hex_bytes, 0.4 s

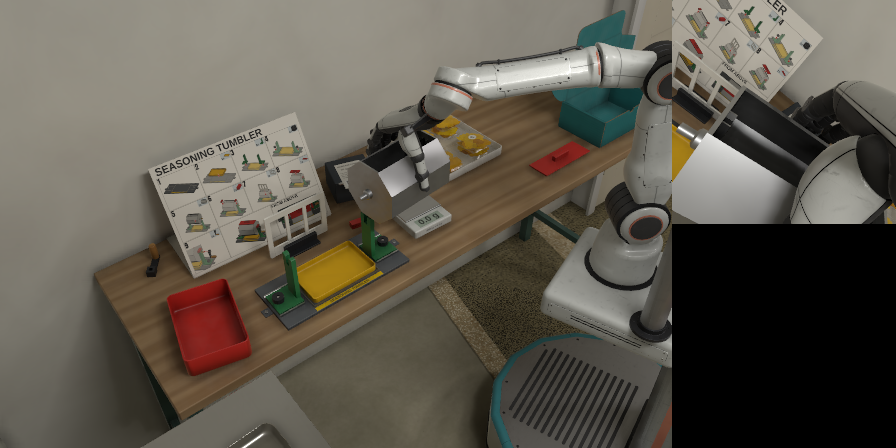R 84 948 1262, -1 100 -1, -65 0 76, 136, tips 21 -17 174, 30 153 174, 6 151 178, -18 151 172, -40 148 145. Base. Camera 1218, -4 66 75, 100 7 0

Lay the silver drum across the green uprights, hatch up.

8098028057F97EE80106F8008008008008008008008008008008008008008008009ABD36775
